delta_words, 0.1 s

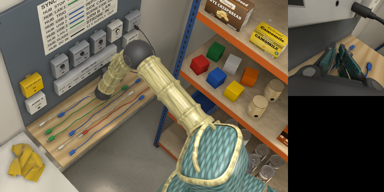R -5 1641 1265, 15 44 88, 99 0 -17, 11. Base. Camera 1696, 9 82 56, 99 -11 0

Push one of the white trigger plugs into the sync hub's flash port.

R right 4 up 6 near 8 ccw 9 close 11 B500500500
